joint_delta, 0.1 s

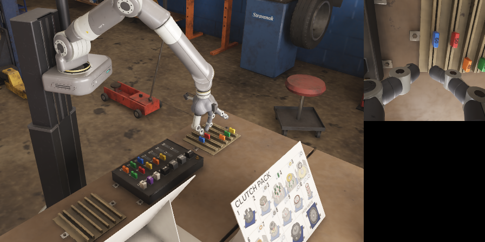R joints 18 49 25 100 -35 39 -54, 629 39 116, 5 9 -99, 45 89 11, 13, tips 0 -19 176, 30 125 157, 0 17 178, -30 123 159. Torso joints 908. Base. Camera 878 -1318 983, -21 83 -52, 97 26 2

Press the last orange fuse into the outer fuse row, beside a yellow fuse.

R451531497431496534512501t500500500i500499500m500500500r500502498 B500500500
